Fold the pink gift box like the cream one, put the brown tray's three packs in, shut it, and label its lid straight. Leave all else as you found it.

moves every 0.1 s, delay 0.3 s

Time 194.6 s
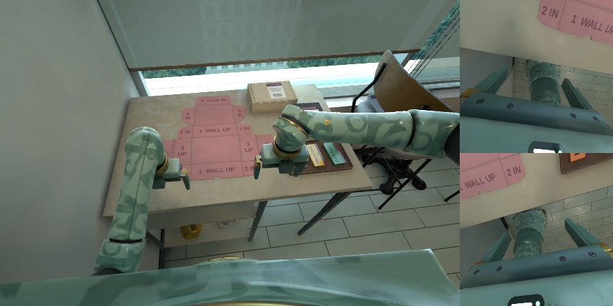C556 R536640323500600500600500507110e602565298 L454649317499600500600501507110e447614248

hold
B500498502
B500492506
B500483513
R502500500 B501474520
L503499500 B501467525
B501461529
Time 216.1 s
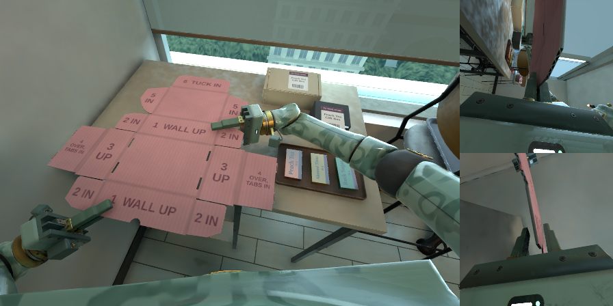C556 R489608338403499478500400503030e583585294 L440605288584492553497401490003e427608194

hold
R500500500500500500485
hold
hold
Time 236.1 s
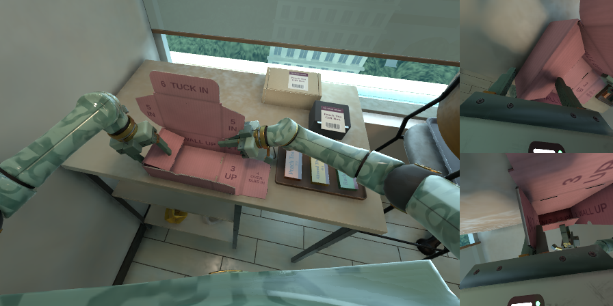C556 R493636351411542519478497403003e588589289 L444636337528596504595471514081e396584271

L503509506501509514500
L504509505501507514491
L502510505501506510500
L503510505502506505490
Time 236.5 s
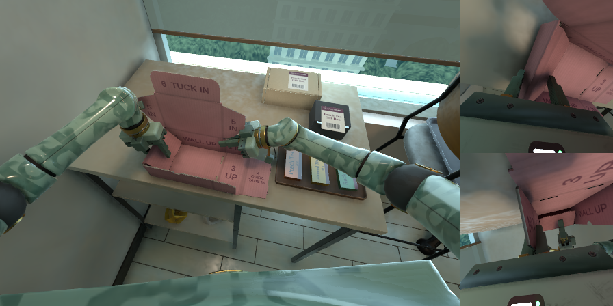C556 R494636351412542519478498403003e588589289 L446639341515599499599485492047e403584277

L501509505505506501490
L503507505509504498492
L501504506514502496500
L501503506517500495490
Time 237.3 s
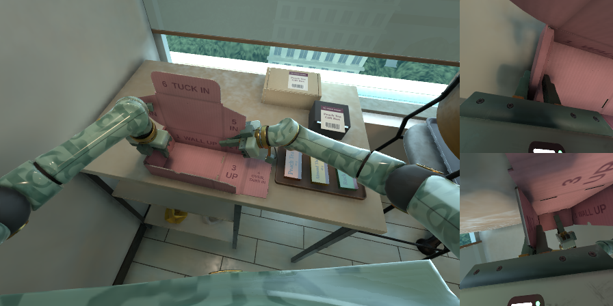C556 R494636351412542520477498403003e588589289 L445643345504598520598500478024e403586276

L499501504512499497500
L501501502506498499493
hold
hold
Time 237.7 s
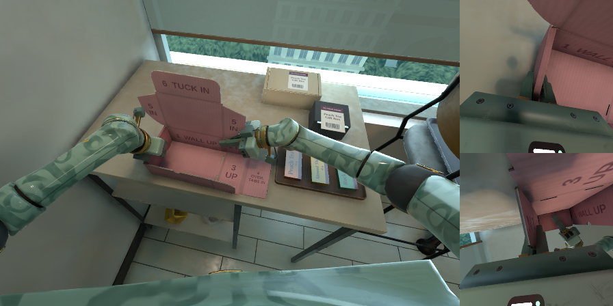C556 R494636351412542520477498403003e588589289 L444642348510590543598499478014e397589266

L503504501
L503506500
L503509500
L503511500
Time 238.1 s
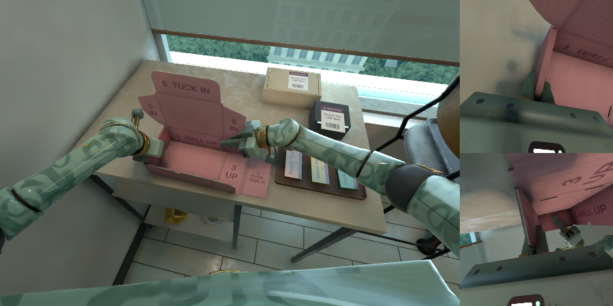C556 R494636351412543520477498403003e588589289 L443642348510589545598500478010e396589265

L502513500
L502514500
L502512499
hold
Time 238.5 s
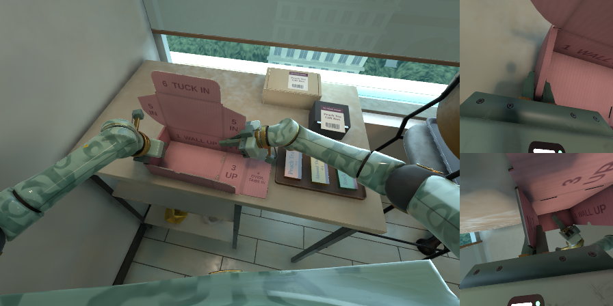C556 R494636352412543521477499403003e588589289 L443643348511588546598499478010e396590265

L502510499
hold
hold
L502510499
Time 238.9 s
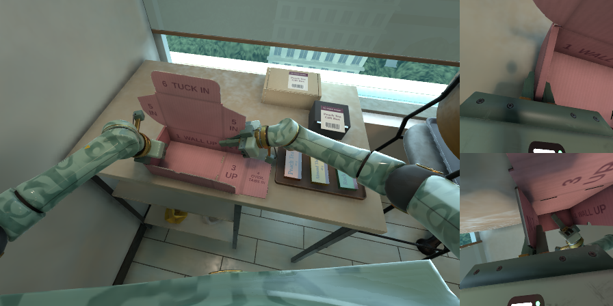C556 R494636352412543520477499403003e588589289 L443644348510588546598500478010e396590265

L502511499
L502512499
L502512499
hold
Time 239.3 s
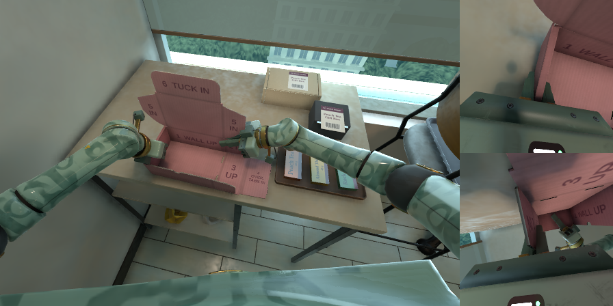C556 R494636352412543520477499403003e588589289 L443644348510588546598500478010e396590265

hold
R496499498499498500523 L502512499500499500495
hold
hold
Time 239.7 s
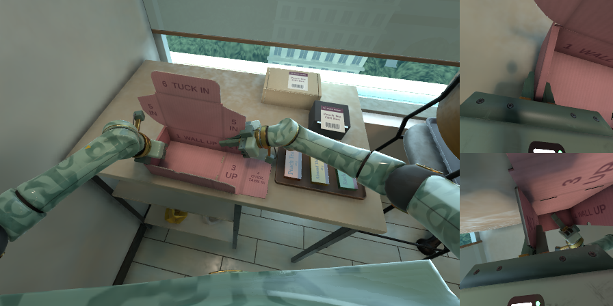C556 R494636352412543521477499403003e588589289 L443645348510588546598500478010e396590265

hold
R508497499 L502510499
R522490495 L502507499
R533485493 L502504499
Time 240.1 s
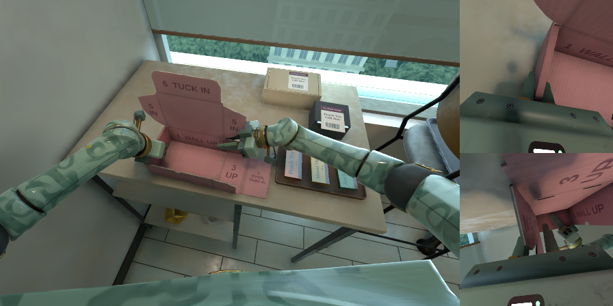C556 R493636351412543519478498402026e588589290 L444645349510588545598500478010e397590265

R536483491500500501500 L502501499
R533481488500500501496 L501499500
R529478483 L500497500
R525475478500499500489 L500496500
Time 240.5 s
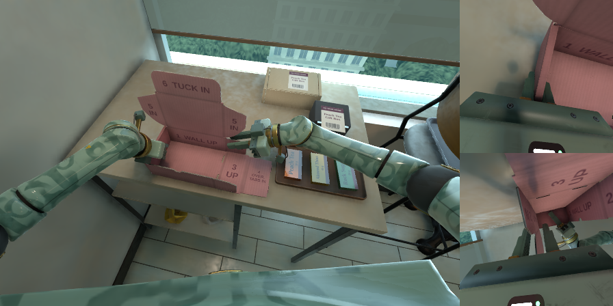C556 R503631348412543519478498402026e596587287 L444644348510589545598500478009e397590264

R521473473
R518470470499500501489
R516469467
R512475473500499500500
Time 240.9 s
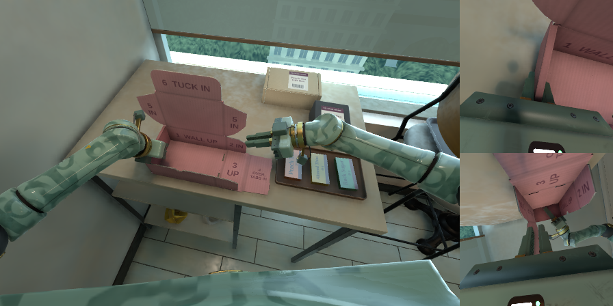C556 R515622341411542519478498402011e611580280 L444644348510588546598500479009e397590264

R505488486
R500497497 L500499500
hold
hold
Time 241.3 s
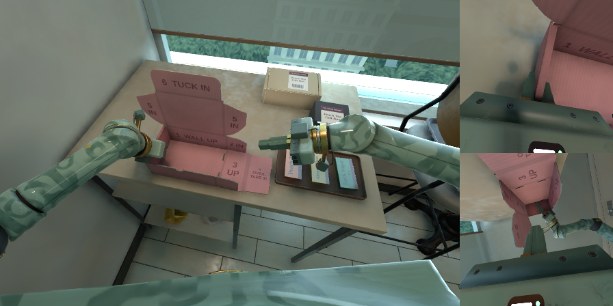C556 R522610330411542519478498402000e623571272 L444644348510588546598500479009e396590265

hold
hold
L500499499
hold
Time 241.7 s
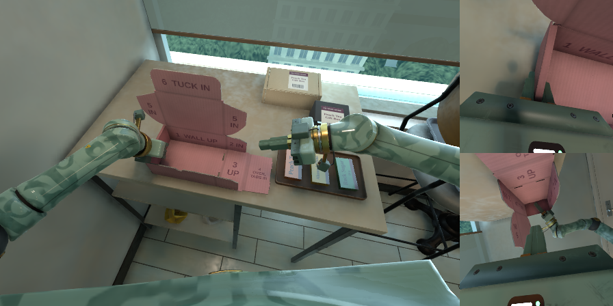C556 R522610329411542519478498402000e624571272 L444643348510588546598500479009e397590264

hold
hold
hold
R499499500498501501500
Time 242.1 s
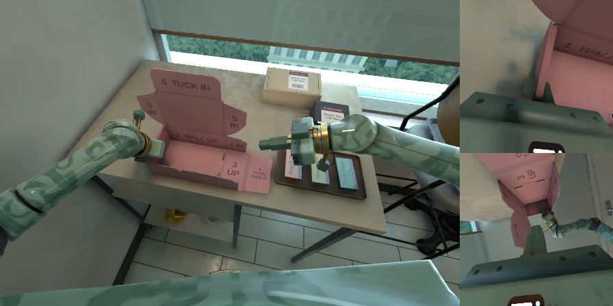C556 R522610329411542519478497402000e623571272 L444643348510588546598500479009e396590264

R497497500496503503500
R495495500493505505500e500498502
R493493500490507506500
R491491501487509508500
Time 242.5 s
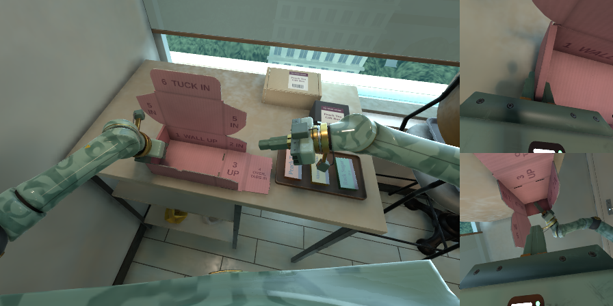C556 R521610329411542519477495403000e623571272 L444643348510588546598500479009e396590264

R489489501484510510500e498499503
R488489502480512512500e498498505
R488488503477514513500
R488487503474515515500
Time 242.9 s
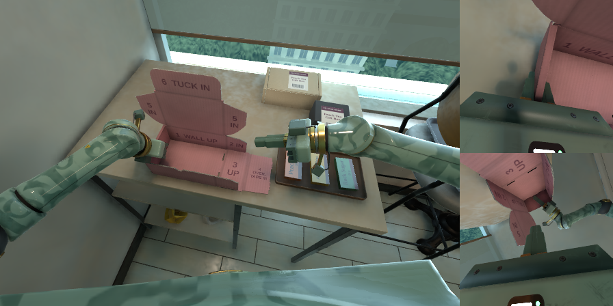C556 R518607330409535523468477408000e623570273 L444643348510588546598500479009e396590264

R489487503472515517500
R490488503469516518500
R491489504466517520500
R492491505464518521500
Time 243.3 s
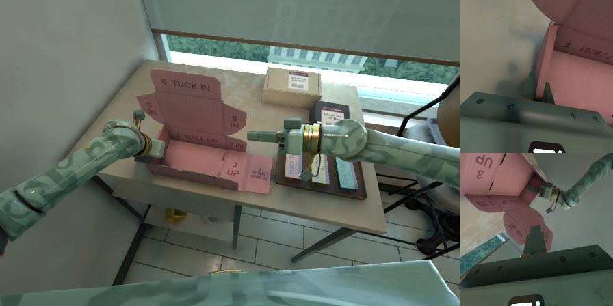C556 R513602331408526531460440431000e622570275 L444643348510588546598500479009e396590264

R494494504462518522500e496497507
R497496505461519522500e497495508
R499498504460519523500e497496507
R501503504460520523500e496497507
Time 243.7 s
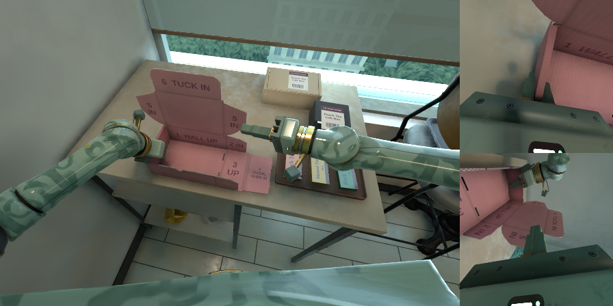C556 R509598333412518543472406481000e621569277 L444643348510588546598500479009e396590264

R503506503460521524500e496497507
R506509502461521523500e496496507
R508511501463521522500e497495507
R510513499465522522500e496495507
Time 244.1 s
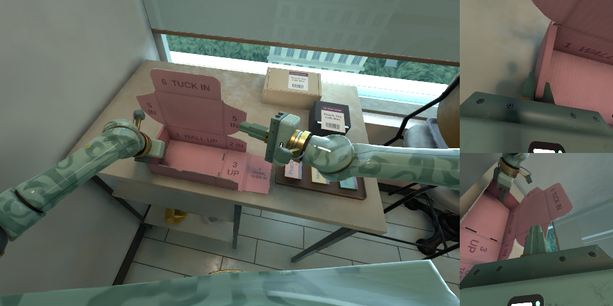C556 R509597335419518556503406534000e619568280 L444643348510588546598500479009e396590264

R512515497467523521500e496496507
R513516495469523520500e496496507
R514517494472523518500e496496507
R515516494475522516500e497495506
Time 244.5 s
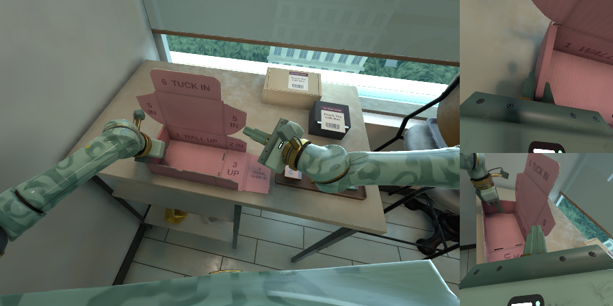C556 R513603335433528569552451570000e618566283 L444643348510588546598500479009e396590264

R516515493478521515500e497495505
R516514492480521514500e497496505
R515512491483520512500e497496505
R514510492486518510500e497497505
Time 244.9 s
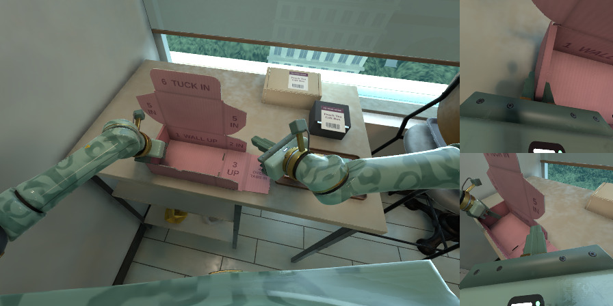C556 R519610333448542575581495559000e616564286 L444643348510588546598500479009e396590264

R513509493489515508500e498497504
R512508494491513507500e498497503
R510506494492511505500e498497502
R508504495494509504500e498498502
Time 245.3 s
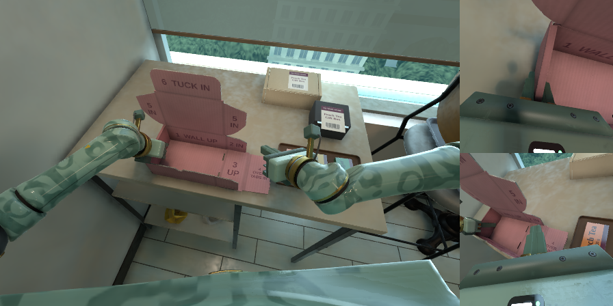C556 R525615329461552576592521532000e615562287 L444643348510588546598500479009e397590264

R506503496497506503500e499498502
R503501498498504501500e499501501
hold
R500500499500500500500
